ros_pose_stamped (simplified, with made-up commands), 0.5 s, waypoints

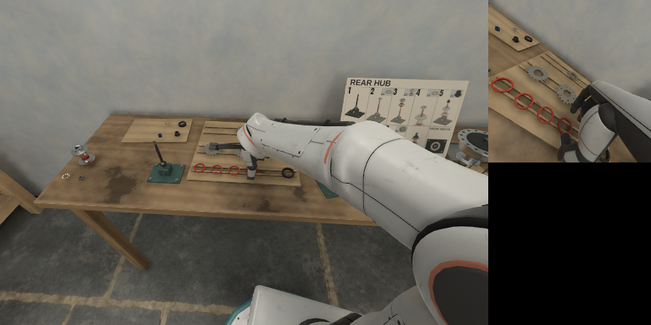R 521 284 43, 1 1 -100, 98 19 2, 33, tips 22 29 160, 22 104 162, 9 62 106, -14 57 94, -30 56 85. Base. Camera 18 177 604, 67 17 -72, 25 -97 0
pose: {position: {x: 0.5214, y: 0.2841, z: 0.0427}, orientation: {x: 0.638, y: 0.770, z: 0.007, w: 0.004}}
gripper: {position: 0.0326}
thumb: {thumb_x: 0.0217, thumb_y: 0.0291, thumb_z: 0.1600}
index: {index_x: 0.0224, index_y: 0.1038, index_z: 0.1616}
middle: {middle_x: 0.0086, middle_y: 0.0621, middle_z: 0.1056}
ring: {ring_x: -0.0139, ring_y: 0.0571, ring_z: 0.0937}
little: {little_x: -0.0299, little_y: 0.0556, little_z: 0.0847}
base: {forward: 0.0000, left: 0.0000, turn_left: 0.000}

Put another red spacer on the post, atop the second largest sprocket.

pose: {position: {x: 0.5220, y: 0.2821, z: 0.0163}, orientation: {x: 0.638, y: 0.770, z: 0.008, w: 0.003}}
gripper: {position: 0.0328}
thumb: {thumb_x: 0.0216, thumb_y: 0.0290, thumb_z: 0.1600}
index: {index_x: 0.0224, index_y: 0.1039, index_z: 0.1617}
middle: {middle_x: 0.0085, middle_y: 0.0622, middle_z: 0.1055}
ring: {ring_x: -0.0138, ring_y: 0.0568, ring_z: 0.0936}
little: {little_x: -0.0295, little_y: 0.0557, little_z: 0.0847}
base: {forward: 0.0000, left: -0.0001, turn_left: 0.000}
